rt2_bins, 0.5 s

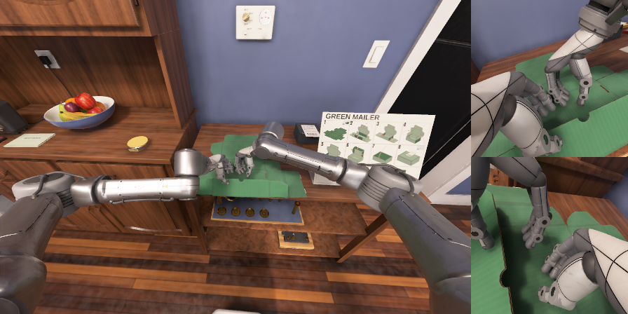R 667 6 822, -23 -1 -97, 64 75 -16, 21, tips 15 32 134, 25 70 136, 6 69 135, -11 71 131. L 613 69 855, 2 -40 -91, -100 3 -4, 41, tips 14 -23 134, 25 -80 135, 6 -80 135, -11 -81 132. Base. Camera 160 7 1366, 75 5 -66, 7 -100 0

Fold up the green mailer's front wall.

0 128 128 128 128 128 128 182 128 128 128 128 128 128 129 129 128 128 127 127 132 129 123 129 139 134 186 128 128 128 128 128 128 128 128 128 128 128 128 128 128 128
